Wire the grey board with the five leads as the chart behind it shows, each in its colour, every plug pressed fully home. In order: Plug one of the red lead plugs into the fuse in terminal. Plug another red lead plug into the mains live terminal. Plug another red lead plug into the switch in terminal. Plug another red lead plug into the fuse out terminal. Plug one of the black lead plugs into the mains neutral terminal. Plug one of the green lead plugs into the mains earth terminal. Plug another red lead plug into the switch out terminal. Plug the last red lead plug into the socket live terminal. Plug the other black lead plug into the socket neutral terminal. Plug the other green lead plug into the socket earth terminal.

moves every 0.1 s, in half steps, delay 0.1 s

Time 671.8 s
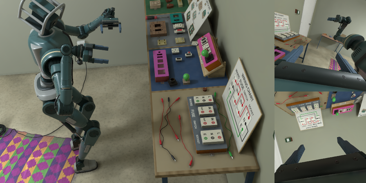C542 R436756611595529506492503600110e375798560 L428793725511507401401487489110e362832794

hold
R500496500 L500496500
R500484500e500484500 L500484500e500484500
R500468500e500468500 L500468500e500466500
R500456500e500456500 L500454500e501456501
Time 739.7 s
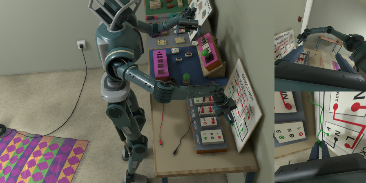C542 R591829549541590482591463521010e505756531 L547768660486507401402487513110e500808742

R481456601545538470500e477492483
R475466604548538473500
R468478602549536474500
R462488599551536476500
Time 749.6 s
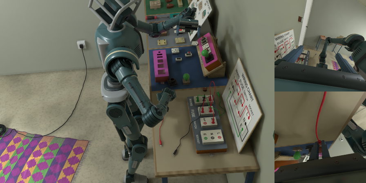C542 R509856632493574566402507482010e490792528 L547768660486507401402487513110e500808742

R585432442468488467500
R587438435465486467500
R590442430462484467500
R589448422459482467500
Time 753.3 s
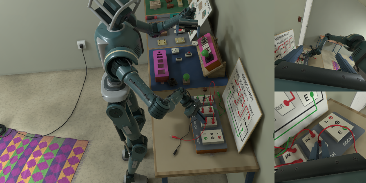C542 R561854572561572467453500412010e499780529 L547768661486507401402487513110e500808742

hold
R493526498504500510500e504496502
R497512500504500504500
R500504500503500503500
R501498501501500501500
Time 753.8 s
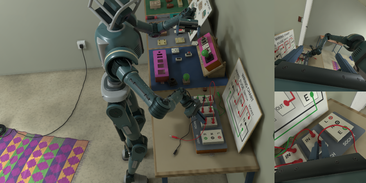C542 R561854572562572467453500412010e499779529 L547768660486507401402487513110e500808742

hold
hold
R498500513501500499511
R495502521
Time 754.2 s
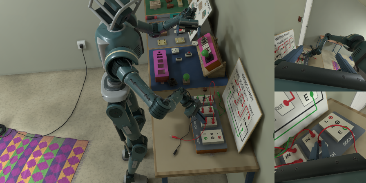C542 R561854572561572467452500412010e499779529 L547768660486507401402487513110e500808742

R493502517
R494498511
R481484517
R466464525
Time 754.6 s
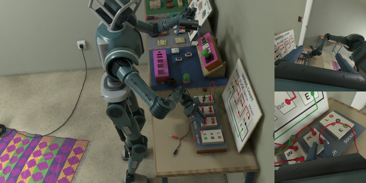C542 R560854574561572467452501412021e500780530 L547768660486507401402487513110e500808742

R456436526
R453418526501500504500e495468486
R458424513509500519500e487454480
R462440499517500536500
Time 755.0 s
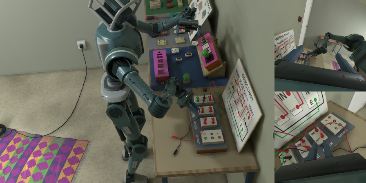C542 R550839580560574469453501412021e499776528 L547768660486507401402487513110e500808743

R461462487526500549500
R457484477530500557500
R453502469532498560500
R454518466532498560500
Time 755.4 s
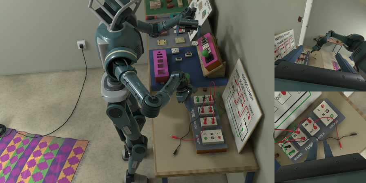C542 R541832576526595485454498411021e490767521 L547768660486507401402487513110e500808742

R454530464531500558500
R454538464531498558500
R454546464531498558500
R454554464531498558500
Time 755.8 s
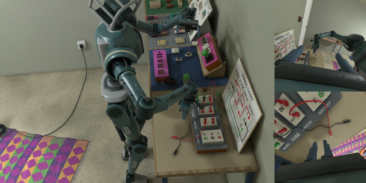C542 R531839567481598507456498410021e483766518 L547768660486507401402487513110e500808742

R456564467532498560500
R460568471531498555500e547536528
R468562480523500541500
R481548491513500523500
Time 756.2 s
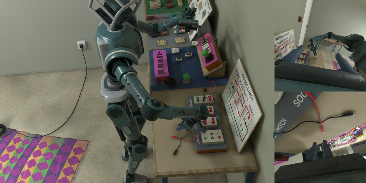C542 R522853560442577527458500409021e490773522 L547768660486507401402487513110e500808743

R489526497505500512500
hold
hold
hold
R492526497500494500500
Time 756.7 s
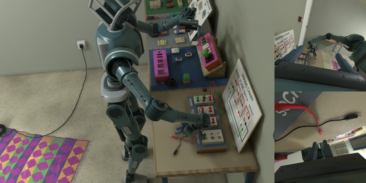C542 R520858560436570530458500409021e494778525 L547768660486507401402487513110e500808743

R483550496501490501500
R483548499
R489534499
R493524498
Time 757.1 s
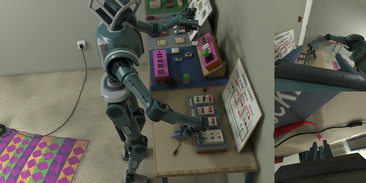C542 R517865559434570528462501408021e495782527 L547768660486507401402487513110e500808742

R496516498
hold
hold
hold
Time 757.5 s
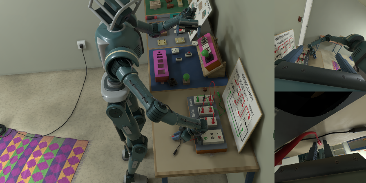C542 R516869559434570528462501408021e495783528 L547768660486507401402487513110e500808742

R500502500500500500479
hold
hold
hold
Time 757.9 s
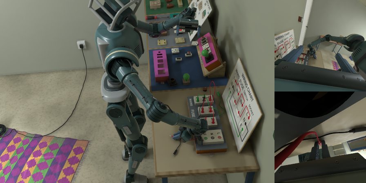C542 R516869559434570528462501408010e496783528 L547768660486507401402487513110e500808742

hold
hold
R506480497499500496500
R516458497496498490500
R540442491493498468500
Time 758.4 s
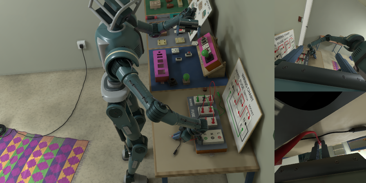C542 R516869559434570528462501408009e495782527 L547768660486507401402487513110e500808742

R563436486488496448500
R580440481486494440500
R589450479485494441500
R593458478483494440500e472470484
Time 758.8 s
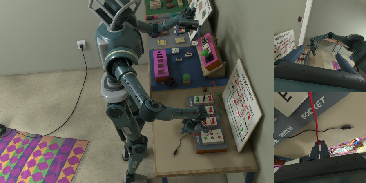C542 R530854556462590520466507406009e487772520 L547768660486507401402487513110e500808742

R597464477482494438500e479476489
R596470475482494438500
R596474475480494440500
R592482474479494441500
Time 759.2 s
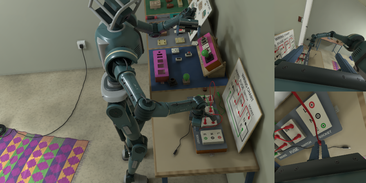C542 R551846552507599508474509404009e482767517 L547768660486507401402487513110e500808742

R589490476478494439500
R579502477476494441500
R566512481477494445500
R544522490482496457500
